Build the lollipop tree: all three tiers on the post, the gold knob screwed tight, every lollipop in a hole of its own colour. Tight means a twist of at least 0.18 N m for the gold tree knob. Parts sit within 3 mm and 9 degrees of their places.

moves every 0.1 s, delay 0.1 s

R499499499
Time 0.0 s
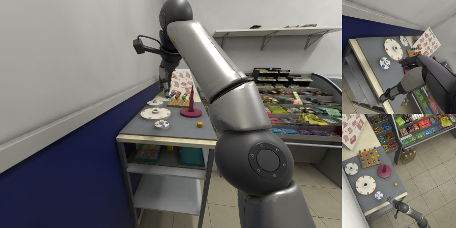C523 R494525353500600500480500598081t513490603i518589604m503590605r489590602e526534285 E488523

hold
Ri501500500r500491501
Rm501500500r500464495
Ri502500500m502500500r502447472
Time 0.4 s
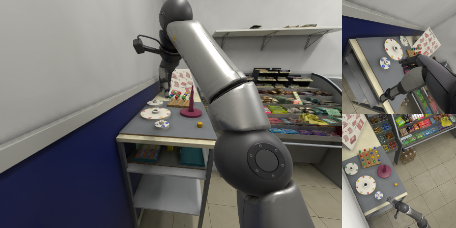C523 R494525353500600500480500598081t513490603i518589604m504590605r489575603e526534285 E488523

Rr502458456
Rr502482465
Rr501497483
Rr500499494
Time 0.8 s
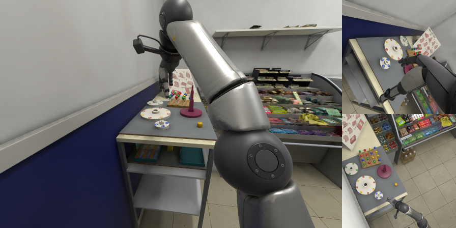C523 R494525353500600500480500598081t513489603i520589604m505590605r492533560e526534285 E488523

Rr500500495
R500498499e502498500
R500495499e502495500
R500489499e501490500
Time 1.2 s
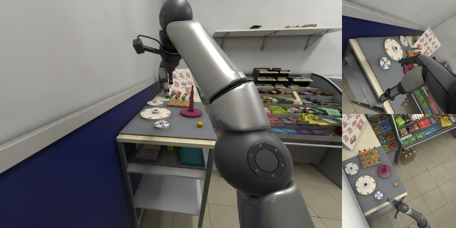C523 R494525353500600500480500598081t513489603i520589604m505590605r491533556e526534285 E488523

R499483499e501484500
R499477500e498478500
R499471500e489476499
R499466500e476476498
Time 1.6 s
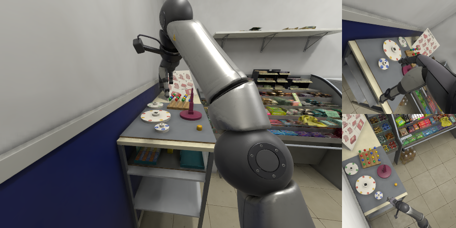C523 R494525353500600500480500598081t513489603i520589604m505590605r492533555e525535285 E488523

R499464499e478475498
R499465499e486473498
R499467499e496471499
R500468500e499470500
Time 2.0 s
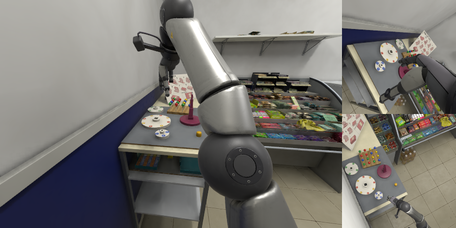C523 R494524353500600500480500598081t513489603i520589604m505590605r492533555e520535284 E488523

R499468500e500470500
R499468500e500470500
R499468500e500470500
R499468500e501470500
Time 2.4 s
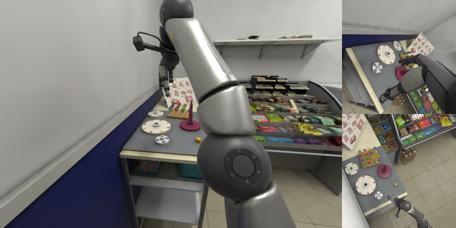C523 R494524353500600500480500598081t513489603i520589604m505590605r492533555e520535284 E488523

R499469500e501470500
R499469500e501470500
R499467500e500470500
R499468499e500470500
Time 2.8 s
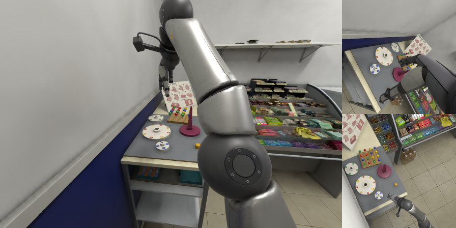C523 R494524353500600500480500598081t513489603i520589604m505590605r492533555e520535285 E488523

R499468499e500470500
R499468499e500470500
R499468500e500470500
R499468500e501470500
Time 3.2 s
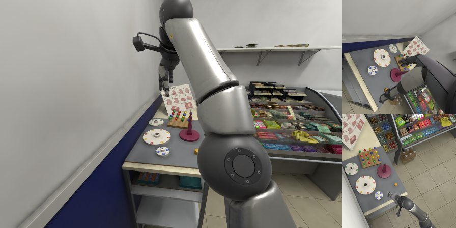C523 R494524353500600500480500598081t513489603i520589604m505590605r492533555e520535285 E488523

R499468500e500470500
R500469500e502469500
R500472499e518466502
R499478499e526469502
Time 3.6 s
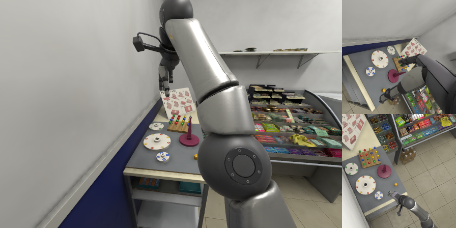C523 R494525353500600500480500598081t513489603i520589604m505590605r492533555e521535285 E488523

R500484499e521477501
Re511487500
R499495499
hold
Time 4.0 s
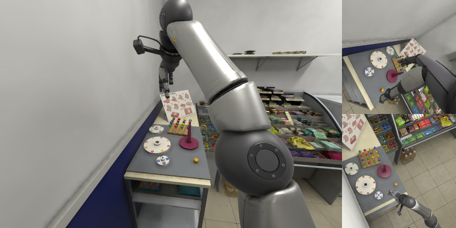C523 R494526353500600500480500598081t513489603i520589604m505590605r492533555e526534285 E488523

hold
hold
hold
B501497501
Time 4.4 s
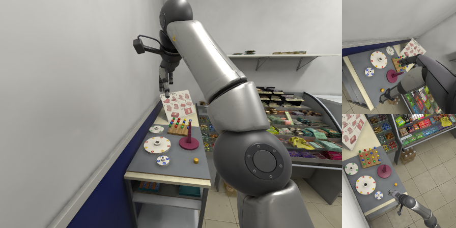C523 R494525353500600500480500598081t513489603i520589604m505590605r492533555e526534285 E488523

B504489506
B508476513
B512463520
B516452525
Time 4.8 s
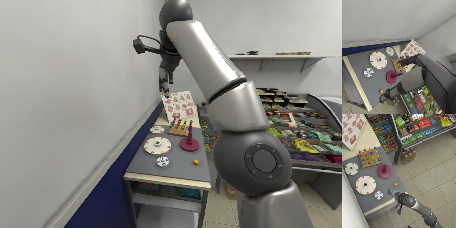C523 R494525353500600500480500598081t513489603i520589604m505590605r492533555e527534286 E488523

B519446528
B521442530
R499500500 B521442531
B519446529
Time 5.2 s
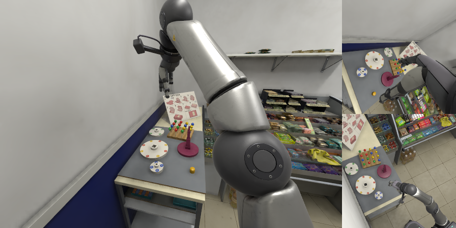C523 R494525353500600500480500598081t513489603i520589604m505590605r492533555e526534285 E488523

B516453525
B513462520
B509474515
B504487508
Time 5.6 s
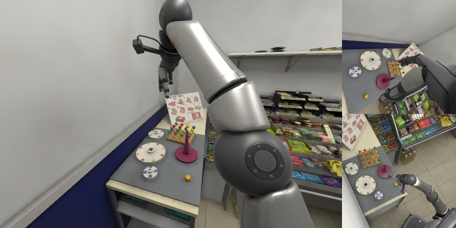C523 R494526353499600500480500598081t513489603i520589604m505590605r492533555e524534284 E488523

B502495503
B502494504
B504487509
B506479514
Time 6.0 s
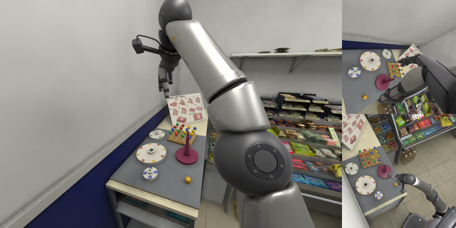C523 R494525353500600500480500598081t513489603i520589604m505590605r492533555e527534286 E488523

B508472519
B510466524
B512461528
B513456531
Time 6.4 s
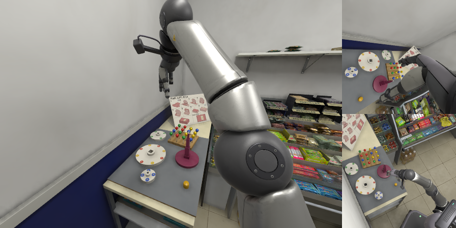C523 R494525353500600500480500598081t513489603i520589604m505590605r492533555e526534285 E488523

B515451534
B517446538
B518442541
B519439543
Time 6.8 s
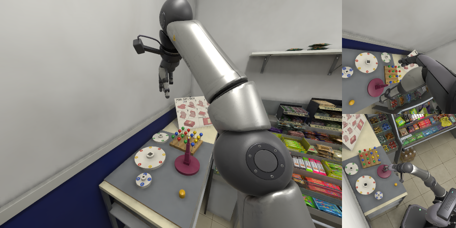C523 R494525353500600500480500598081t513489603i520589604m505590605r492533555e526534285 E488523

B521436545
B522433547
B522432548
B522431549
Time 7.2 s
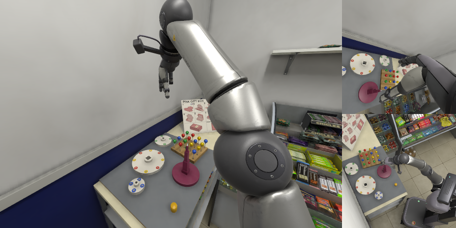C523 R494525353500600500480500598081t513489603i520589604m505590605r492533555e526534285 E488523

B523430550
B523430550
B522431549
B522433547
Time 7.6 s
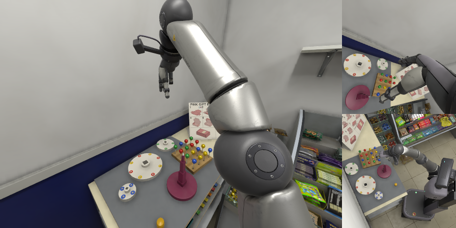C523 R494525353500600500480500598081t513489603i520589604m505590605r492533555e526534285 E488523

B521435546
B520437544
B519440542
B518444539
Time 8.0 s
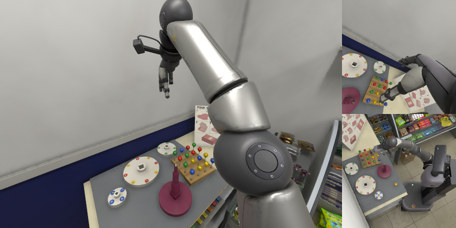C523 R494525353500600500480500598081t513489603i520589604m505590605r492533555e526534285 E488523

B516449537
B514453533
B513458529
B511464525
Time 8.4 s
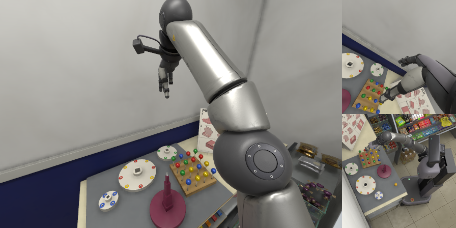C523 R494525353500600500480500598081t513489603i520589604m505590605r492533555e524534284 E488523

B509470522
B507476517
B505483512
B503490507
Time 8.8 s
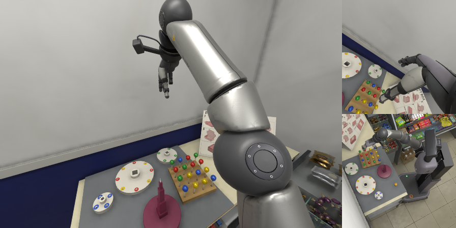C523 R494526353500600500480500598081t513489603i520589604m505590605r492533555e525534285 E488523

hold
hold
hold
hold
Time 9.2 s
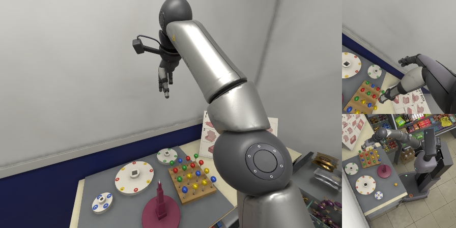C523 R494525353500600500480500598081t513489603i520589604m505590605r492533555e526534285 E488523

hold
hold
hold
hold
E505509
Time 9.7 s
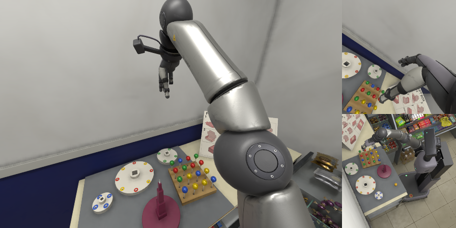C523 R494525353500600500480500598081t513489603i520589604m505590605r492533555e526534285 E488523

E520533
E541565
E559594
E566607
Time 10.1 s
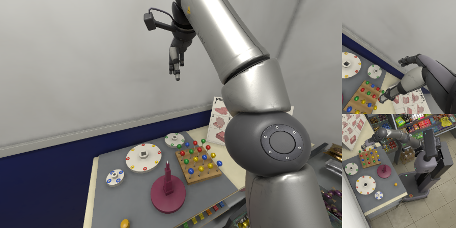C539 R516520353500600500497500600081t513489603i520589604m505590605r492533555e535528280 E498538

E561600
E544572
hold
hold
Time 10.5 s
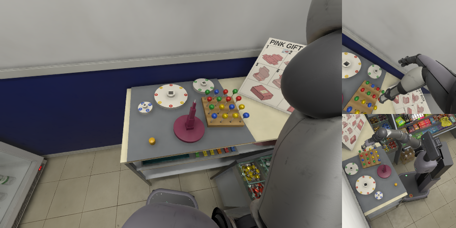C555 R538514350500600500515500599081t513489603i520589604m505590605r492533555e544522275 E508555

hold
hold
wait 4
R499500501501501501500
R500500504502503502500
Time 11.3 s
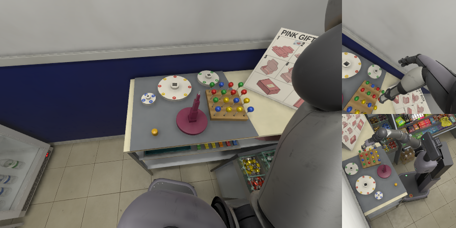C557 R539513350500600500516500599081t513489603i520589604m505590605r492533555e545522275 E509556

R500501508504506504500
R501501513505508506500
R501502517507510509500
R501502521509512511500
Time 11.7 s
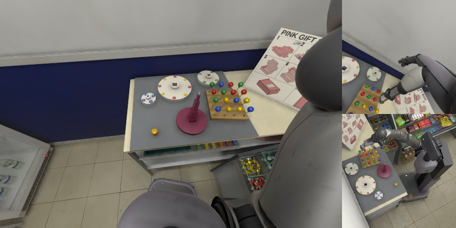C557 R539514355492599507526496597081t513489603i520589604m505590605r492533555e546523275 E509556

R501501524511515513500e514506504
R501500527513516516500e516508505
R501498530516517519500e518509506
R501495531518518522500e519510505
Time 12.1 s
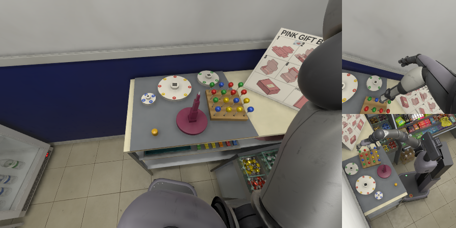C557 R539514363480596521541489590081t513489603i520589604m505590605r492533555e550525277 E509556

R501491531520518526500e521510505
R500487531522518529500e522511504
R499482529524517533500e524512504
R499476527526515537500e525514504
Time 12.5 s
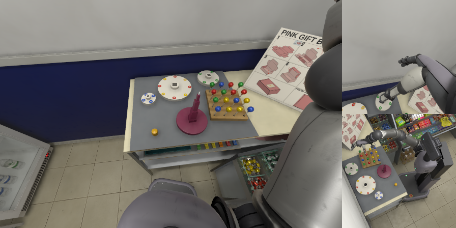C557 R539511374460578547563486577081t513489603i520589604m505590605r492533555e557528278 E509556

R500469522528512540500e527514503
R502462517529509543500e527517503
R503456510531505546500e527518502
R504449503534500548500e527520502
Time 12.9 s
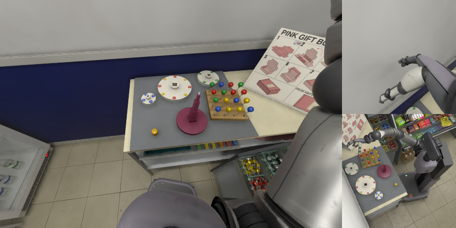C557 R539498381440535572576496565081t513489603i520589604m505590605r492533555e565533279 E509556

R504444495538494548500e527521501
R503442486541487544500e525522501
R498447478542481535500e522522502
R488458474541477521500e516520503
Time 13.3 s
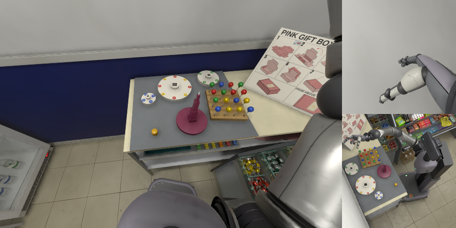C557 R541478379431471567569502572081t513489603i520589604m505590605r492533555e573540279 E509556

R475474473538475505500e509517505
R459493475535475489500e502513507
R444514480530477476500e496510509
R433536485523479465500e492509511
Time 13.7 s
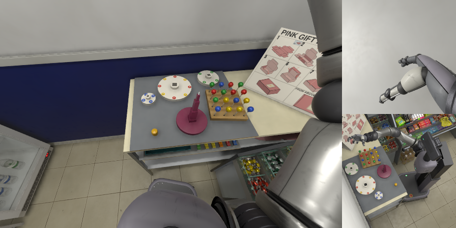C557 R530472370417454530547469582081t513489603i520589604m505590605r492533555e575544281 E509556

R429554491516481458500e488505511
R433569496510484454500e487503510
R441580501504486452500e485501509
R452587504500489451500e485501509
